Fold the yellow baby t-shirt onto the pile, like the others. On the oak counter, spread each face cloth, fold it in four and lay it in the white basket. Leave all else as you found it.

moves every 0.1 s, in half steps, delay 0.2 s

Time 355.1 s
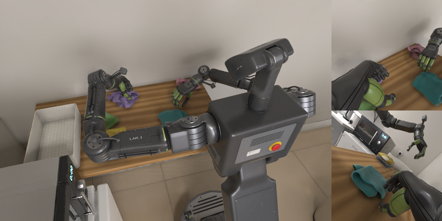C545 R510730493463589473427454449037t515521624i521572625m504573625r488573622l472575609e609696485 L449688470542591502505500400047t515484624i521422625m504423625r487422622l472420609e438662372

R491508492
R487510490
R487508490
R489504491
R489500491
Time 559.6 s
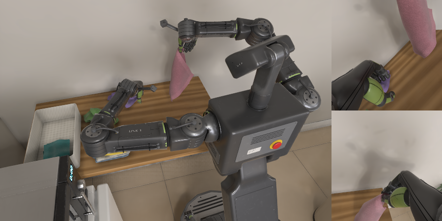C545 R511652508479595523537486592000t514538626i521552626m503549625r488547621l473548609e589618477 L460702479501598518496518402036t515479624i521427625m504427625r488427622l472425609e438655373

hold
hold
hold
hold
hold
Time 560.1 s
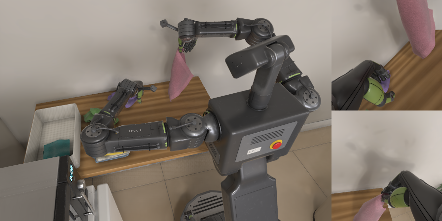C545 R511652508479595523537486592000t514538626i521552626m503549625r488547621l473548609e589618477 L460702479501598518496518402036t515479624i521427625m504427625r488427622l472425609e438655373

hold
hold
hold
hold
R504498500501504503500 L508498498500508504500t500503500i500497500m500498500r500497500l500498500
R505498503499508506500 L514498497499518509500
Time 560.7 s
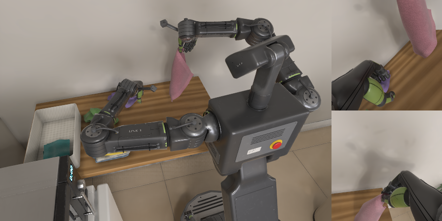C545 R511652508479595523537486592000t514538626i521552626m503549625r488547621l473548609e589618477 L460702479501598518496518402036t515479624i521427625m504427625r488427622l472425609e438655373

R504498505499510506500 L518496497498520511500i500498500m500498500
R504498505500510507500 L518496497499520509500
R504498505500510507500 L521494496499520509500
R505496503499510506500 L521494496499520509500
R505496503499510506500 L523494497501520510500e502490513
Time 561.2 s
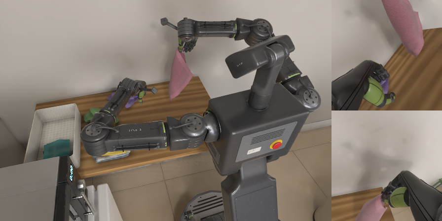C545 R512652509477594524544489589000t514538626i521552626m503549625r488547621l473548609e589619477 L463702479497598517481516403041t515481624i521425625m504425625r488424622l472423609e437654374

R505498503500510507500 L524496499501520510500
R505498503500510507500 L526494500498520511500
R507496504499510506500 L526494500498520511500
R506496506499510506500 L526492500499520509500
R504498505499510506500 L529494499499520509500
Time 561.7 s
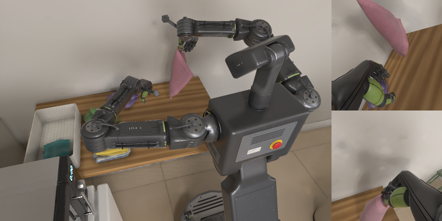C545 R512652511473593525553492584000t514538626i521552626m503549625r488547621l473548609e588620477 L468702479491598517462513409042t515482624i521425625m504425625r488424622l472423609e437653377

R505498503499510506500 L528494501501520510500
R505498503500508507500 L528494501499520509500
R505498503500510507500 L531492500498520511500
R505496503499510506500 L531492500500520512500
R505496503499510506500 L531492500499520509500
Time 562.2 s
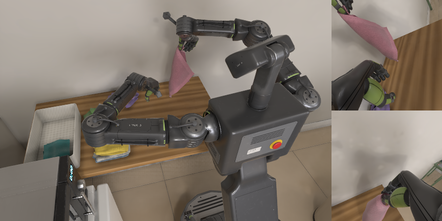C545 R512652513470592527561497579000t514538626i521552626m503549625r488547621l473548609e587621477 L475700479485597519444508418042t515482624i521425625m504425625r488424622l472423609e437651382

R505498503499510506500 L529492502499520509500
R505498503499510506500 L531492503501518510500
R504498505500510504500 L534492502504516509500
R504498505500510507500 L537492501508512510500
R503498502500510507500 L538492500513510510500
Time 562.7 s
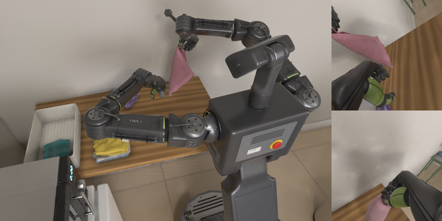C545 R513652514468590528568502573000t514539626i521552626m503549625r488547621l473548609e586621477 L482699480480595522429501430042t515482624i521425625m504425625r488424622l472423609e438649388

R505496503499510506500 L541490502514508511500e502490515
R505496503499508506500 L543490503514508511500e505484522
R505498503500510507500 L545488504513508510500e504488524
R507498504500510507500 L547488503513508510500
R504496505499510506500 L549488504514508511500
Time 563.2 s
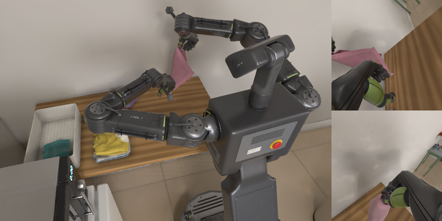C545 R513652516465589531575506566000t514539626i521552626m503549625r488547621l473548609e585622477 L492697481473590535422501437042t515482624i521425625m504425625r488424622l472423609e438646392

R504496505499510506500 L548488506515508509500
R503498502499510506500 L546486505515506509500
R505498503500510507500e493498496 L546486505514508511500
R505498503500510507500 L545488507513508510500
R505496503499510506500 L544488508514506511500
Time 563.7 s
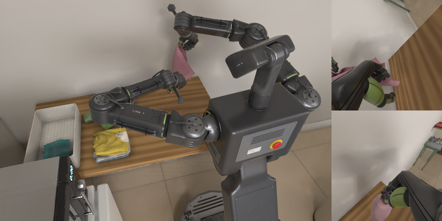C545 R513651518463587533580512558000t514539626i521552626m503549625r488547621l473548609e584623477 L504693484468581548418501443042t515482624i521425625m504425625r488424622l472423609e440645401

R505498503499510506500 L541488509516502512500
R505498503499508506500 L539488510516496512500
R504498505499510506500 L539488510516494512500
R504498505500510507500 L540486511518494513500
R503498502501510506500 L539486512518492513500e537490565
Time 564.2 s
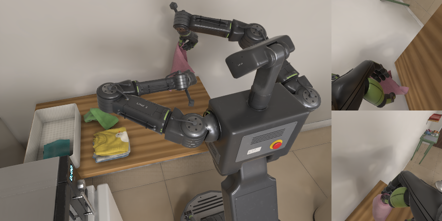C545 R513651519461585536584517551000t514539626i521552626m503549625r488547621l473548609e583623476 L515690487461570560416500445042t515482624i521425625m504425625r488424622l472423609e445644415

R505496503499510506500 L539486512518492513500e546488566
R505496503499510506500 L537486513518492513500
R505498503499510506500 L537488513516492512500
R505498503500510507500 L536486515516494512500
R503498502500508507500 L533486515516494512500
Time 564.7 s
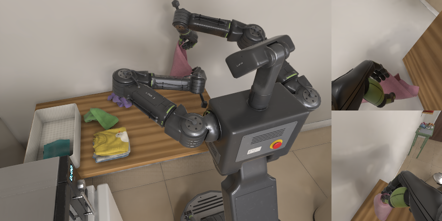C545 R513651521460583539588522542000t514539626i521552626m503549625r488547621l473548609e582624476 L525686491449554567420499440042t515482624i521425625m504425625r488424622l472423609e457641433

L521492508512496507500
R504498498500502500500 L509496501
hold
hold
hold
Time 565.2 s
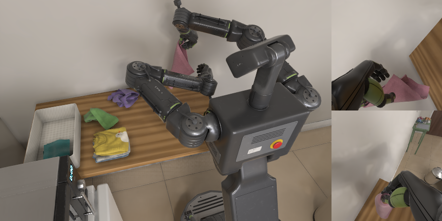C545 R514651522459582541589526537000t514539626i521552626m503549625r488547621l473548609e581624476 L531684494442542570423500436042t515482624i521425625m504425625r488424622l472423609e467641443

hold
hold
R506496499 L506500499
hold
R504498498
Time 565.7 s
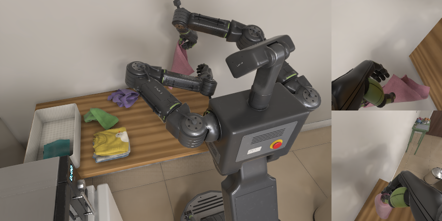C545 R513651522460582541589526536000t514539626i521552626m503550625r488547621l473548609e581624476 L530684494442542570423500436042t515482624i521425625m504425625r488424622l472423609e466641443

hold
hold
hold
hold
hold
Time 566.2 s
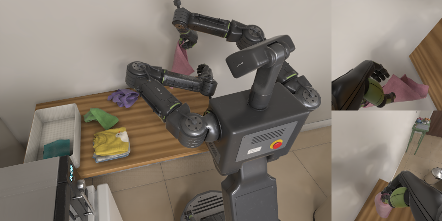C545 R514651522460582541589526536000t514539626i521552626m503550625r488547621l473548609e581624476 L531684494442542570423500436042t515482624i521425625m504425625r488424622l472423609e467642443

hold
hold
hold
hold
hold
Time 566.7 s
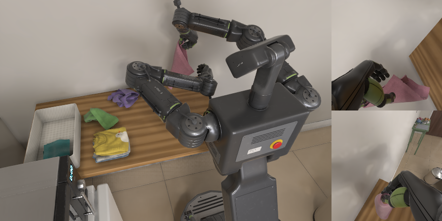C545 R514651522460582541589526536000t514539626i521552626m503550625r488547621l473548609e581624476 L531684494442542570423500436042t515482624i521425625m504425625r488424622l472423609e467642443

hold
hold
hold
hold
hold
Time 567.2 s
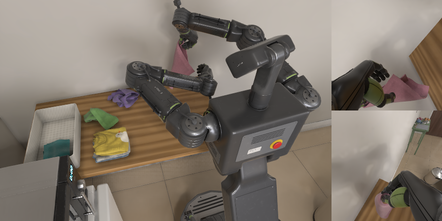C545 R514651522460582541589526536000t514539626i521552626m503550625r488547621l473548609e581624476 L531684494442542570423500436042t515482624i521425625m504425625r488424622l472423609e467642443

hold
hold
hold
hold
hold
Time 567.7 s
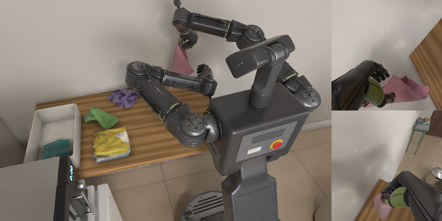C545 R514651522460582541589526536000t514539626i521552626m503550625r488547621l473548609e581624476 L531684494442542570423500436042t515482624i521425625m504425625r488424622l472423609e467642443

L517498506501490503500t500495500i500505500m500505500r500505500l500505500
L531500514501480503500
L538502519501478503500t500498500i500501500m500501500
L535500519503478502500t500493499i500503500m500501500
L529502518503478502500t500501500i500501500e565504533
L525502517502478504500t500495499i500503499m500503499
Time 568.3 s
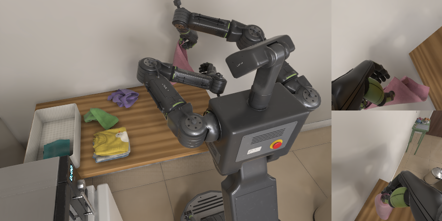C545 R514651523460582541589526536000t514539626i521552626m503550625r488547621l473548609e581624476 L536684497433541562432499426034t515478624i521428625m504428625r488429622l472428609e477642450

L521500520502478504500t500501500i501500500m500501500
L518502520502478504500i500499500
L514502520502478504500
L512502519502478501500
L506502520502478501500e533522511
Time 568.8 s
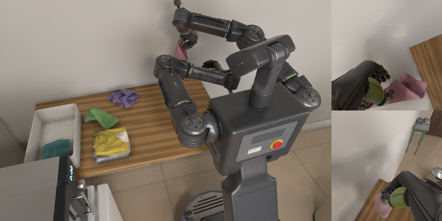C545 R514651522460582541589526536000t514539626i521552626m503550625r488547621l473548609e581624476 L541685503420537546450500414030t515475624i521430625m504430625r488429622l472428609e494644458

L502500520502480504500e527534510
L499500525502480504500e525538508
L497502528501478503500e529520506
L496502530501478503500
L495502532501478506500
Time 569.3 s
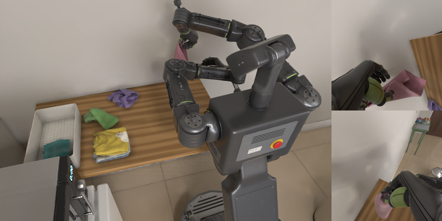C545 R514651522460582541589526536000t514539626i521552626m503550625r488547621l473548609e581624476 L542686509411535529469500405031t515476624i521430625m504430625r488429622l472428609e503651461

L494502529501478506500
L494504525501480503500
L493504519502486501500
L493502515502492501500
L496500507502496501500
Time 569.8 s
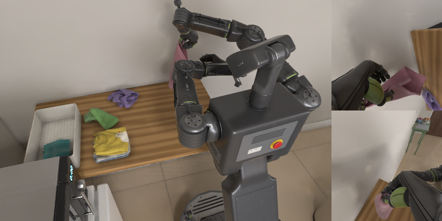C545 R514651522460582541589526536000t514539626i521552626m503550625r488547621l473548609e581624476 L540687516406532510490500401031t515476624i521430625m504430625r488429622l472428609e512654462

hold
L499498497500500500500
hold
hold
hold
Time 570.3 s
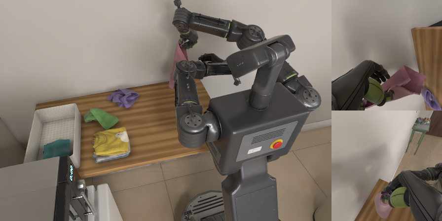C545 R514651522460582541589526536000t514539626i521552626m503550625r488547621l473548609e581624476 L539688518405531507493500400031t515476624i521430625m504430625r488429622l472428609e514655462

L499498497
hold
L499498497
hold
L499498497
hold
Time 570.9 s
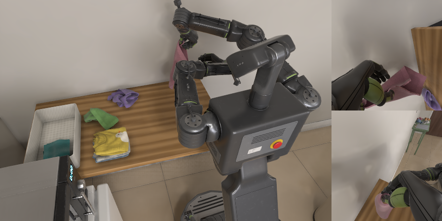C545 R514651522460582541589526536000t514539626i521552626m503550625r488547621l473548609e581624476 L539688518405531507493500400031t515476624i521430625m504430625r488429622l472428609e514655462

hold
L490500496
L481504493
L476504493
L476504493
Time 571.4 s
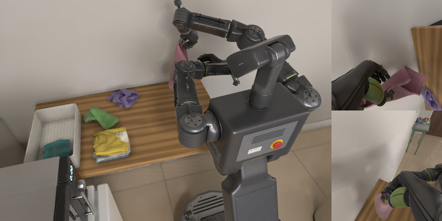C545 R514651522460582541589526536000t514539626i521552626m503550625r488547621l473548609e581624476 L537688518405531507493500400031t515476624i521430625m504430625r488429622l472428609e513655462

L478504494
L480504495
L479504496
L479504496
L486502496
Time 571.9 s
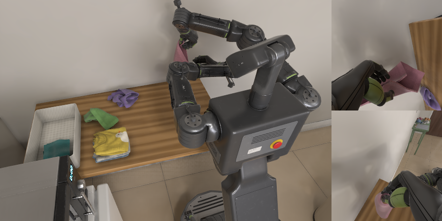C545 R514651522460582541589526536000t514539626i521552626m503550625r488547621l473548609e581624476 L531690517405531507492500400031t515476624i521430625m504430625r488429622l472428609e507656462

hold
hold
hold
hold
hold
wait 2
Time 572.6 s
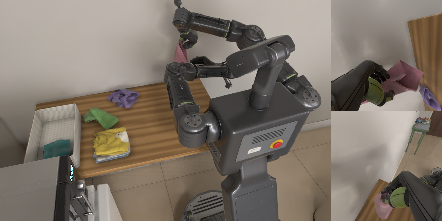C545 R514651522460582541589526536000t514539626i521552626m503550625r488547621l473548609e581624476 L528691517405531507493500400031t515476624i521430625m504430625r488429622l472428609e504656461

hold
hold
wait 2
Lt500496500i500504500m500505500r500506500l500505500
hold
Li500504500m500505500r500506500l500505500
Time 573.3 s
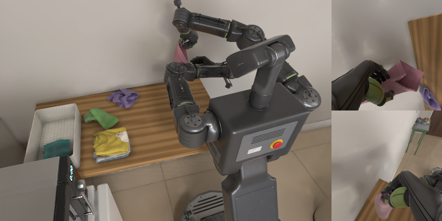C545 R514651522460582541589526536000t514539626i521552626m503550625r488547621l473548609e581624476 L528691517405531507493500400031t515476624i521430625m504430625r488429622l472428609e504656461

Lt500497500i500504500m500505500r500506500l500505500
Li500504500m500505500r500506500l500506500
Lt500497500i500504500m500505500r500506499l501506500
Lt500497500i500504500m500505500r500506499l501506500
Lt500497500i500504500m500505500r500505500l500505500
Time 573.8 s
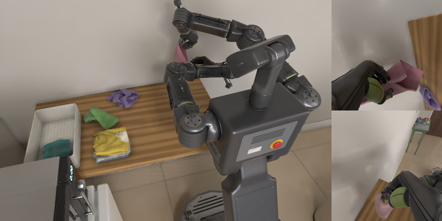C545 R514651522460582541589526536000t514539626i521552626m503550625r488547621l473548609e581624476 L528691517405531507493500400018t515471624i521436625m504438625r488439622l472436609e504656461

Lt500497500i500504500m500505500r500504500l500505500
Lt500496500i500505500m500505500r500505500l500505500
Lt500496500i500505500m500505500r500505500l500505500
Lt500496500i500505500m500506500r500505500l500506500
Lt500496500i500505500m500506500r500504500
